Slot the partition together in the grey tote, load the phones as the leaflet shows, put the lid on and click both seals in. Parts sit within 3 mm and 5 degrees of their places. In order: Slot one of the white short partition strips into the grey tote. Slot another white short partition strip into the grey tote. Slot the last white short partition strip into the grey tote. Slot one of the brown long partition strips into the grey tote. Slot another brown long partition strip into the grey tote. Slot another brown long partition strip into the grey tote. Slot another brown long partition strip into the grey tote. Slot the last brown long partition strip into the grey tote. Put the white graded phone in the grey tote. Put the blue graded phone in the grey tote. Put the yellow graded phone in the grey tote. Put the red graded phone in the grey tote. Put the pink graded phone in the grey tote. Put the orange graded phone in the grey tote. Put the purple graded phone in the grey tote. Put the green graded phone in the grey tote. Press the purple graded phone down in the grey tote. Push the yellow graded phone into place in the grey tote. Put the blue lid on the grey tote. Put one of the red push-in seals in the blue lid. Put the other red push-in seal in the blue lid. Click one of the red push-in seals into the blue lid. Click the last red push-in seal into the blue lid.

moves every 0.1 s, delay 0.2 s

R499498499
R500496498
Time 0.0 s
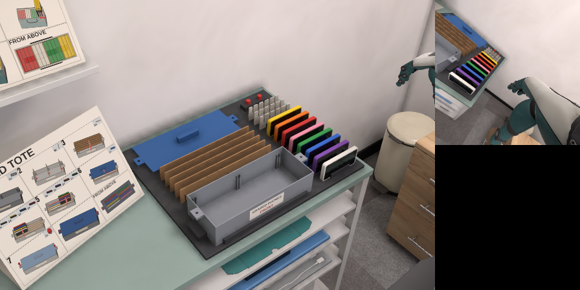C542 R632702529500600500438500578096t515488623i521606624m504606625r487607622l472604602e684720486

R500491498e503493498
R500484498501500500500e503487497
R500477498e502480496
R501473497501500501500e503476495
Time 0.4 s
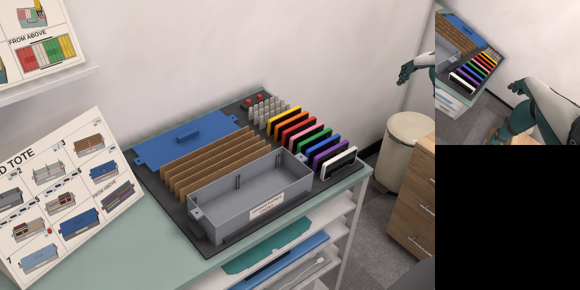C542 R632701529500600500438500578096t515488623i521606624m504606625r487607622l472604602e684720486

R502464495501500501500e500472498
R503459495502500502500e501469499
R502459495e502469498
R502465495502500501500e505471497
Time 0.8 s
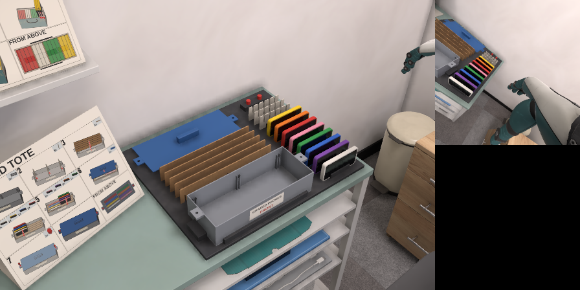C542 R633687528498600502438497578096t515488623i521606624m504606625r487607622l472604602e682708485

R502465495502500501500e506471496
R502465495e506470496
R501465495501500501500e506470497
R501466495501500501500e506470497
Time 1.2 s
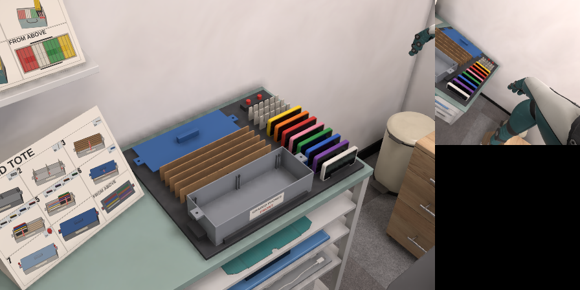C542 R634676527497600504438495578096t515488623i521606624m504606625r487607622l472604602e683700485

R501465496e506470497
R501465496501500500500e506470497
R501467497501500500500e506471497
R500468497501500500500e506472497
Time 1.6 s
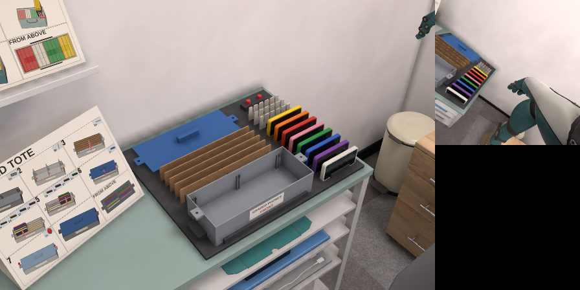C542 R635663526495600505438493578096t515488623i521606624m504606625r487607622l472604602e683688484

R500470497e506473497
R499472497501500500500e506473497
R499477498e511475495
R499484498e510482496
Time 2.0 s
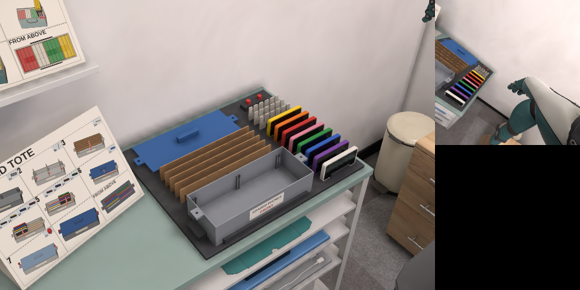C542 R635651525494600507438491578096t515488623i521606624m504606625r487607622l472604602e683677483

hold
hold
hold
R499496499
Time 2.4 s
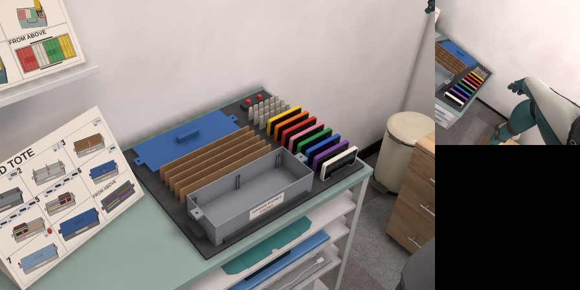C542 R635647525495600507438491578096t515488623i521606624m504606625r487607622l472604602e685670482

hold
hold
B500499502
B499496508
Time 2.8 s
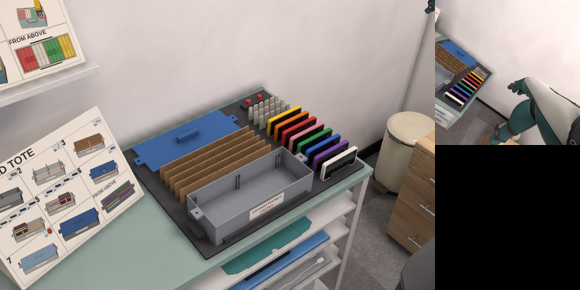C542 R635647525494600507438491578096t515488623i521606624m504606625r487607622l472604602e685671482

B498492517
B497488528
B496483538
B496479548
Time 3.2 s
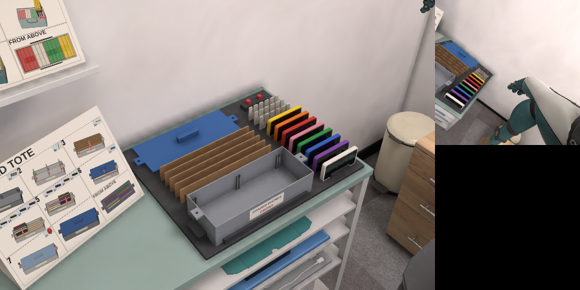C542 R632646526494600507435491576096t515488623i521606624m504606625r487607622l472604602e684671484

B495475556
B494472562
B494469569
B494467575
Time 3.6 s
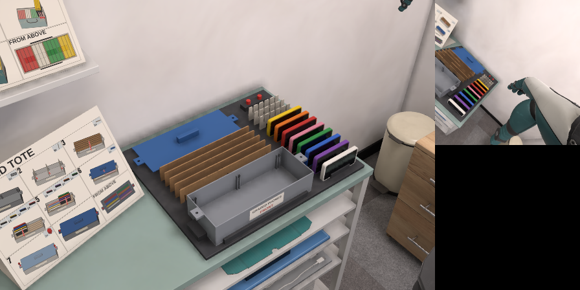C542 R619647530493600506425491566096t515488623i521606624m504606625r487607622l472604602e677671495

B494465579
B494463582
B493462584
B493462585
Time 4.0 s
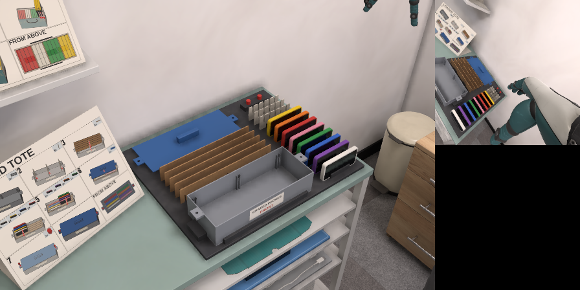C542 R598646532492600505413491548096t515488623i521606624m504606625r487607622l472604602e663671510

B493463583
B494464580
B494466577
B494468572
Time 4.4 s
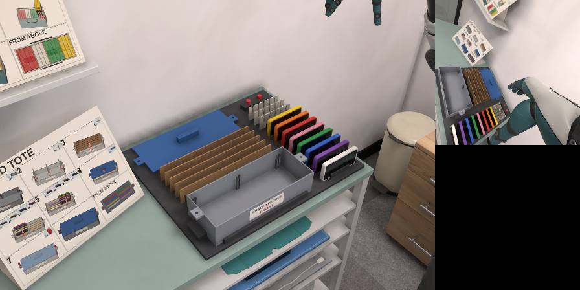C542 R576647529491600502404491525096t515488623i521606624m504606625r487607622l472604602e643671523

B494471565
B495473560
B496477552
B496481543
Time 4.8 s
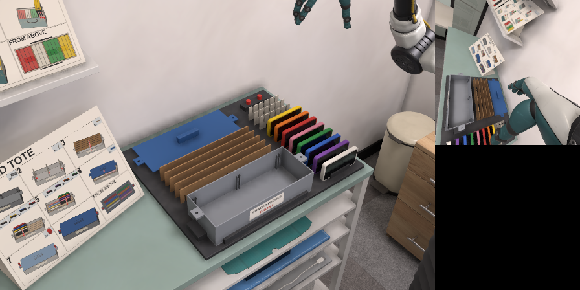C542 R557647522491600501401491505096t515488623i521606624m504606625r487607622l472604602e623671530

B496485534
B497489524
B499494514
hold
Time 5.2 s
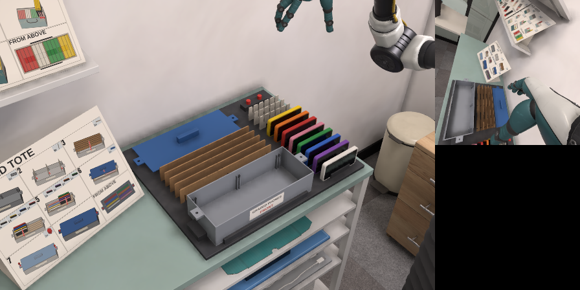C542 R547647517491600499401491493096t515488623i521606624m504606625r487607622l472604602e610671532

hold
hold
hold
hold
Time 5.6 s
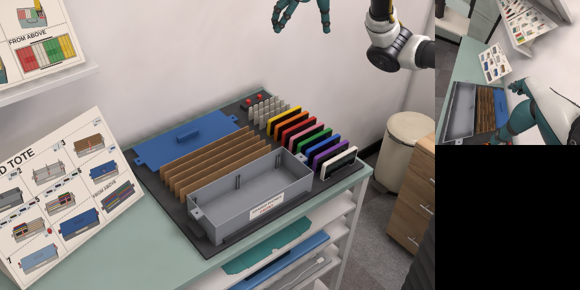C542 R546646515491600499401491491096t515488623i521606624m504606625r487607622l472604602e608671532

hold
R500499499
R499501499499502500500
R497506501498504499500
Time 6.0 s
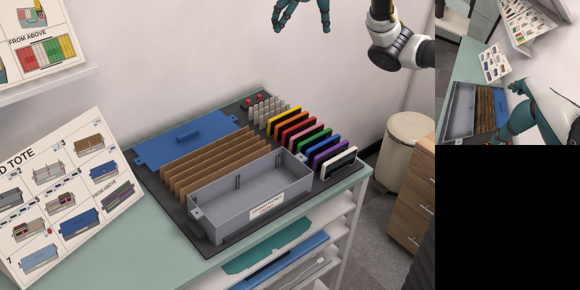C542 R546647516491600499401491492096t515488623i521606624m504606625r487607622l472604602e608671533

R496511504497506498500
R494517507497509498500
R493522510496511497500
R492526513496513497500
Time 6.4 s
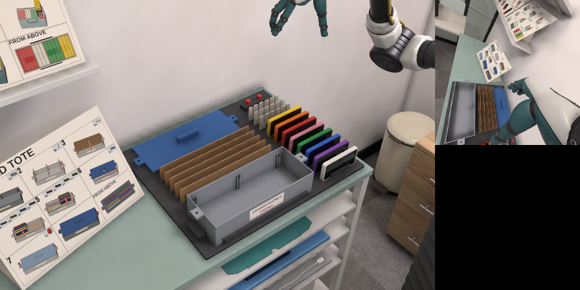C542 R544650517493600497400492497096t515488623i521606624m504606625r487607622l472604602e610672534

R492530515496515497500
R492535517496517497500
R493539520496518497500
R494541523497519497500
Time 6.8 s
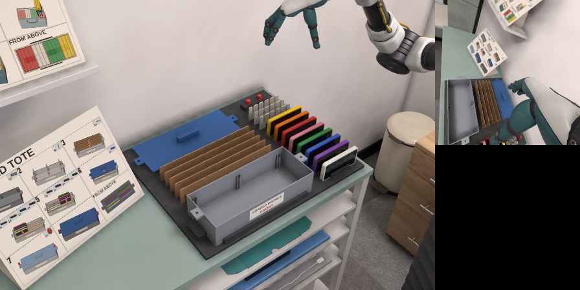C542 R541661522496600492401497516096t515488623i521606624m504606625r487607622l472604602e616675536

R496543526498520497500
R499545527499520498500
R501546529500520498500
R504546530501519499500
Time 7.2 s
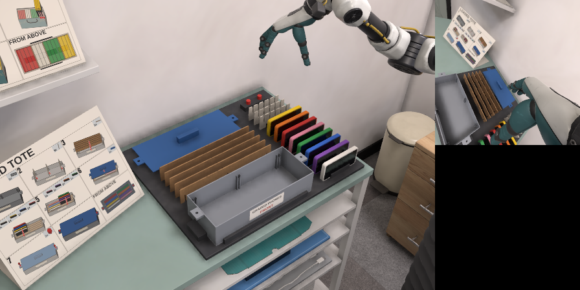C542 R539678532498599489409503541096t515488623i521606624m504606625r487607622l472604602e624679539

R506545530502519499500
R509543529504517500500
R510541528505515500500
R512539528505513500500
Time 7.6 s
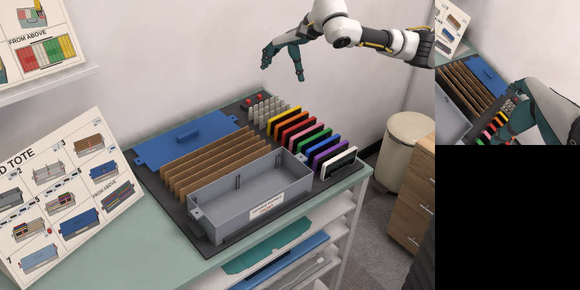C542 R541699545496600491424503564096t515488623i521606624m504606625r487607622l472604602e637679544

R513536526505512501500
R514533525506510501500
R514530522505508501500
R514527519505507501500
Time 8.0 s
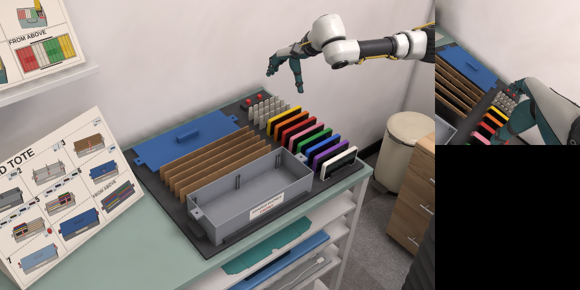C542 R546713556495600499435498576096t515488623i521606624m504606625r487607622l472604602e646675547

R513524516504505501500
R512521513504504500500
R510517511504503500500
R509514508
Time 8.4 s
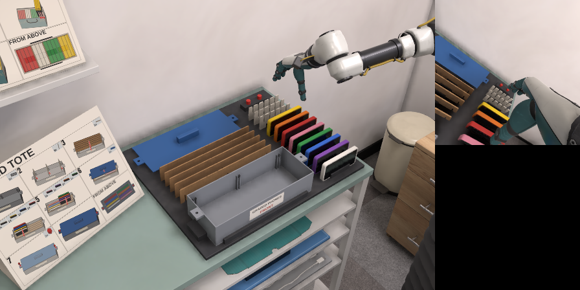C542 R550723563494600504440493580096t515488623i521606624m504606625r487607622l472604602e649671549

R508511506502501500500
R506507504
R504504502501501500500
hold
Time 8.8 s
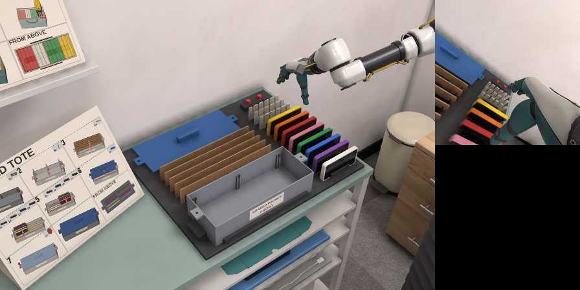C542 R554728567494600508442490581096t515488623i521606624m504606625r487607622l472604602e651670550

R501499499
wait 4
R500497498
hold
R500497498
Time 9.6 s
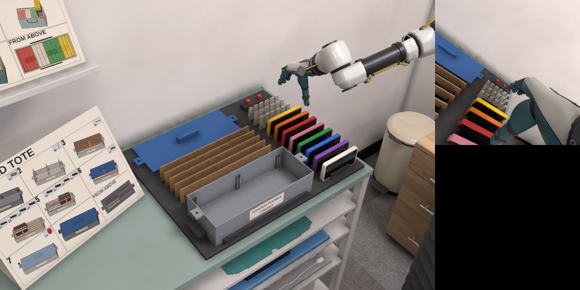C542 R554729567494599508443490582096t515488623i521606624m504606625r487607622l472604602e652670550

hold
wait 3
Ri501500500r500489501l500498501
Ri502500500m501500500r500458494l502476507
Ri502500500m502500500r502437467l506446496
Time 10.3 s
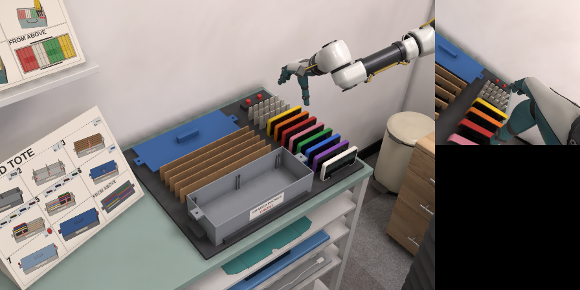C542 R554729567494599508443490582096t515488623i521606624m504606625r487607622l472604602e652669550

Rm502500500r503449447l507439468
Rr502476456l505461455
Rl501489465
Rr500500496l500501484
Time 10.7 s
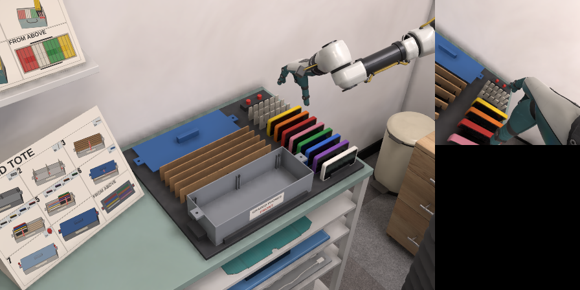C542 R554729567494599508443490582096t515488623i523606624m506606625r489543591l477550598e652669550

Rr500500498l500501494
Rr500501496l501500497 B502496500
B507486498
Rr500500498 B512477497
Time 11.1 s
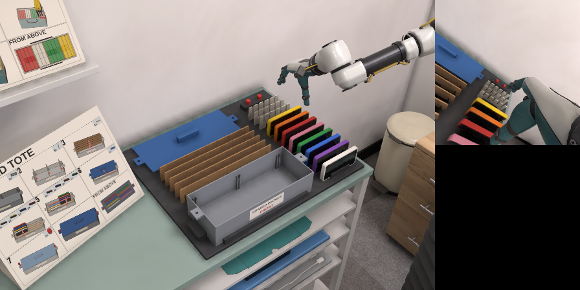C542 R554729567494599508443490582096t515488623i523606624m506606625r490539570l478539561e652669550

Rr500500499 B512477497
hold
hold
hold
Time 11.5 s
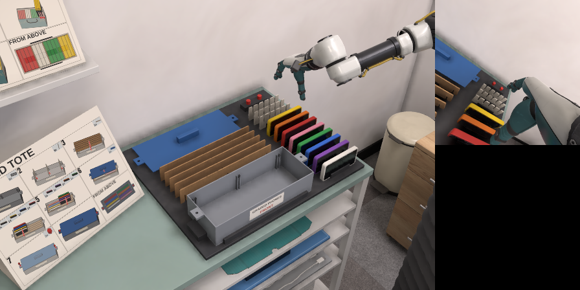C542 R551729575494600508444490582096t515488623i523606624m506606625r490540566l479539560e648670557

hold
hold
hold
hold
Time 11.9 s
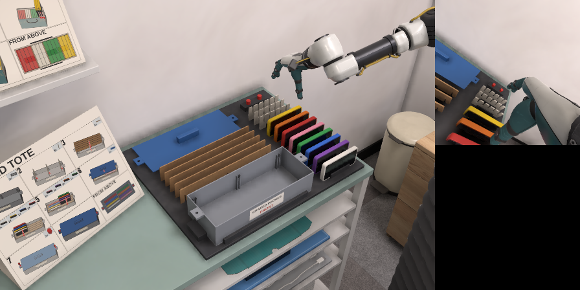C542 R551728574494599509443489582096t515488623i523606624m506606625r490540566l479539560e648669558

hold
hold
hold
hold
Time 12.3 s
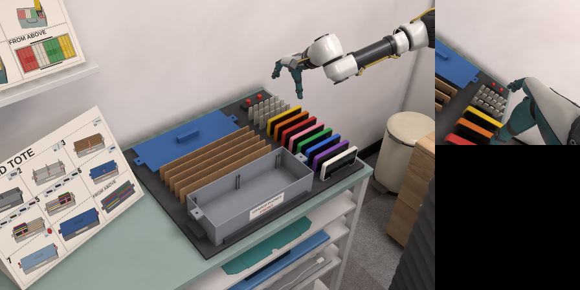C542 R550729576495600508444490582096t515488623i523606624m506606625r490540566l479539560e648669558

R499500503t500505501i501492501m500494500
R496504506t500512501i501485501m500488500
R494508509t500512501i500486501m500488500
R492510510t500513500i500489500m500488500
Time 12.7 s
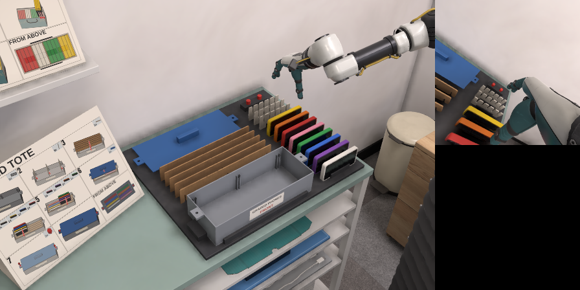C542 R550729576494599509444490582096t515489623i523603625m506605625r490540566l479539560e648671557

R490511514t500512500i500489500m500488500
R488513516t500513500i500489500m500488500
R488514517t500513500i500489500m500488500
R488514517t500511500i500488500m500488500
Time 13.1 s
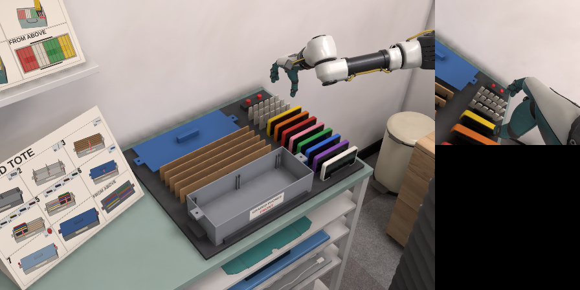C542 R547733580495600508443490582067t515505624i524586626m506589625r490540566l479539560e646686551

R488514517t500510500i500487500m500488500
R488514517t500509500i500487500m500488500
R488514517t500509500i500488500m500488500
R488514516t500510500i500493500m500489500
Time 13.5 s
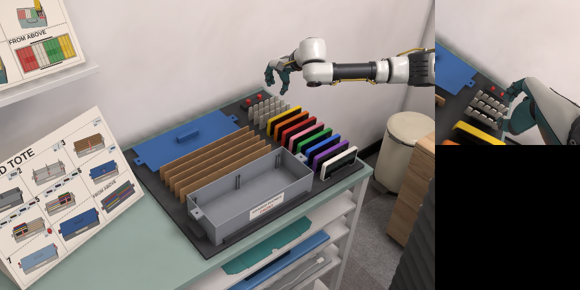C542 R542739587495600508443490582038t515519624i524571626m506573625r490540566l479539560e639696543

R490515514501499501500t500510500i500496500m500494500
R491515513t500504500m500497500
R493516511t500502500
R494516508t500505498i499497498m500496498l500500499
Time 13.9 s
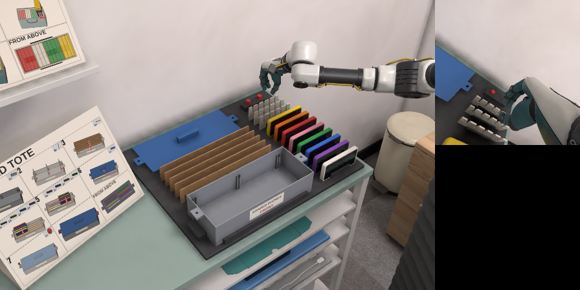C542 R538745594495600508443490582014t515531625i524560626m506560626r490540566l479539560e630700538

R497515505t500502500i500500499m500499500
R498513502i500501500
R500510501
R501507499
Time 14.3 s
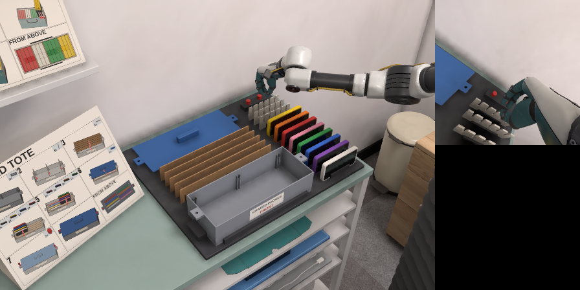C542 R535753598494599508443490581008t515535624i524558625m506558625r490540566l479539559e622701533

R502503499
hold
R501498499
hold
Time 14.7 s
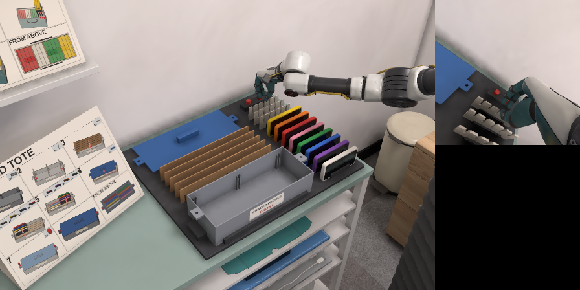C542 R535756598494599509443489581010t515534624i524559625m506559626r490540566l479539559e621701532

hold
hold
hold
R502497499
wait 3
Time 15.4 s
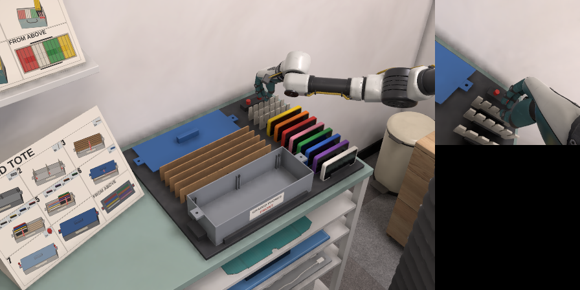C542 R535756598494599509443489581010t515534624i524559625m506559626r490540566l479539559e621701531

R501503499
R501509499
R501512498
R501511498
R501510498
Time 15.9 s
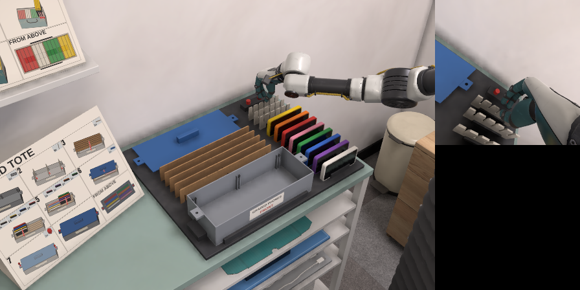C542 R535758598494599509443489581010t515535624i524559625m506559626r490540566l479539559e620702531

R502509499
R501505499
hold
hold
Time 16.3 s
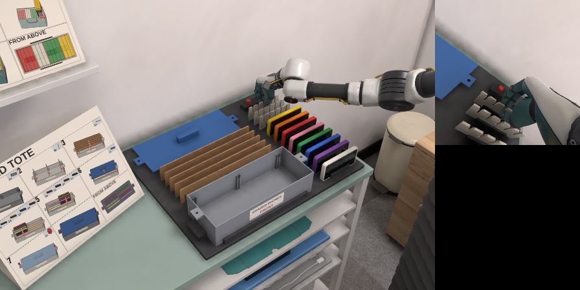C542 R535763598494599509443489581010t515535624i524559625m506559626r490540566l479539559e618702529

hold
Rt500505500i500495500m500495500
hold
Rt500505500i500494500m500494500
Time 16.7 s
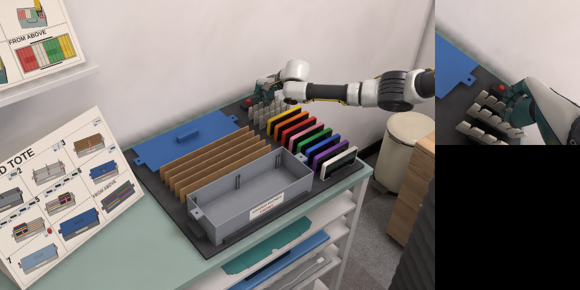C542 R535763598494599509443489581009t515535625i524559625m506558626r490540566l479539559e618702528

Rt500505500i500494500m500495500
Rt501509496i499496498m500496497
Rt503526488i497489494m499489493r500501498l500501498
Rt506540476i495482489m498482487r500500497l501500497
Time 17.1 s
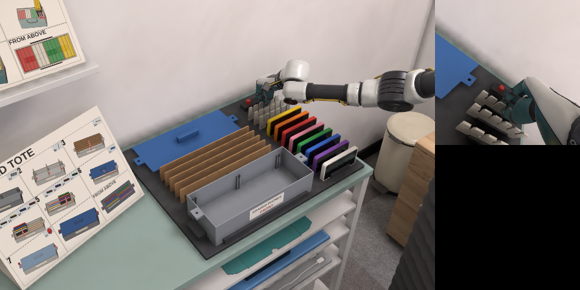C542 R535763598494599509443489581000t515538625i524553626m506553626r490540566l479539559e618702528

Rt506541474i495480489m498480487r500500497l501500497
Rt506540475r500500497l501501498
Rr500500497l501501498
R501490499r500500497l500500498
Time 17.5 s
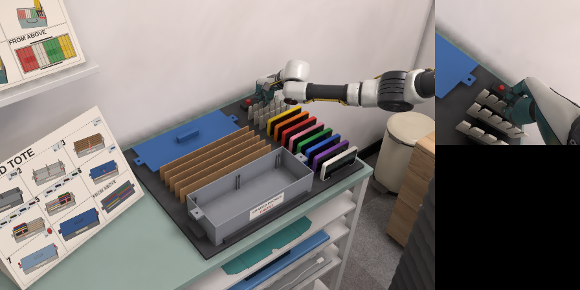C542 R535763598494599509443489581000t515542623i523553625m507553625r490540563l479539556e618702528

R501478499r500500497l500500498
R501464499
R502454499m498479487r500501497l500501498
R502450495499498500500
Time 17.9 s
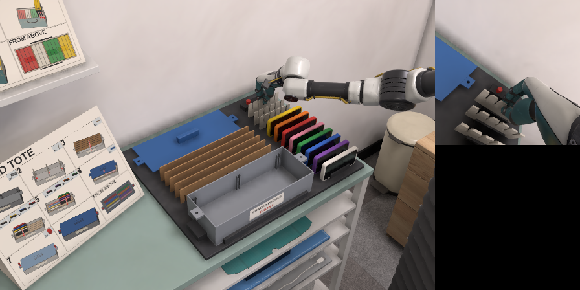C542 R535759598494599509443489581000t515542623i523553625m507553625r490540559l479540554e619702530

R503452488499495500500
R505462477500490499500t506539476r500501499l500501499
R507479466500484499500
R508492458500480500500
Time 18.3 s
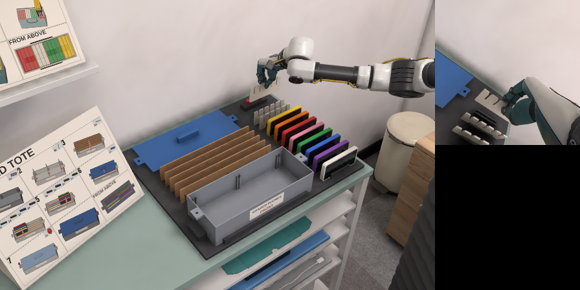C542 R535741596493599508440489579000t515542623i523553625m506553625r490541557l478541552e627698538

R508497455499479500500r500501499l500500499
R508498455499479500500
R508498455499479500500
R508499455499478500500
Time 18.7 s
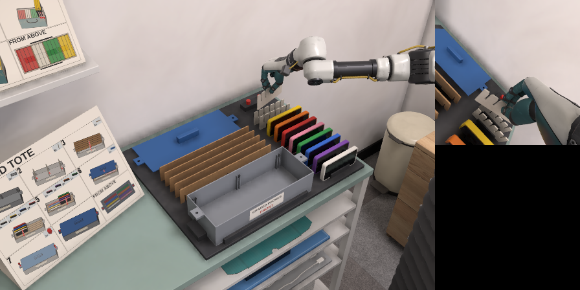C542 R538738580492599507422489561000t515542623i523553625m506553625r490542556l478542551e640693545

R508498455499478500500
R508498455499478500500
R508498455499479500500
R508499455499479500500
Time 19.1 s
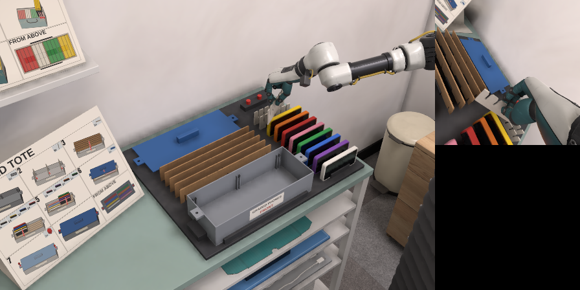C542 R541738564490599504408489538000t515542623i523553625m506553625r490542556l478542551e649685552

R508499455500479500500
R508498455500478500500
R507498456500478500500
R507498456499479499500
